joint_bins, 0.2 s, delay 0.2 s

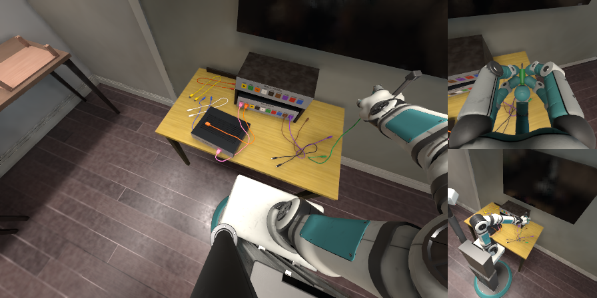R joints 18 -13 137 7 -3 134, 564 -161 1208, 82 -27 -51, -57 -48 -66, 20, tips 0 -22 147, 21 -7 147, 9 6 144, 12 -17 93, -9 -6 144. Torso joints 714. Base. Camera -3 209 1637, 39 16 -91, 37 -93 0

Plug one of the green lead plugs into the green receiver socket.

123 134 135 122 128 136 8 128 128 128 128 128 128 128 128 128 128 128 128 128 128 128 128 128 128 128
